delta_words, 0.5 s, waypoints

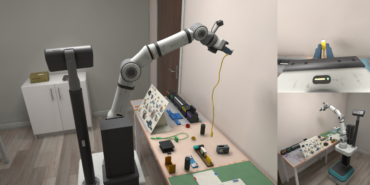R 461 238 1074, 81 51 27, 32 0 -95, 14. Base. Camera 900, -1 39 92, 100 3 0

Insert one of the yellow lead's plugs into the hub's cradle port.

R left 80 down 15 away 72 cw 5 tipright 1 close 14 B500500500
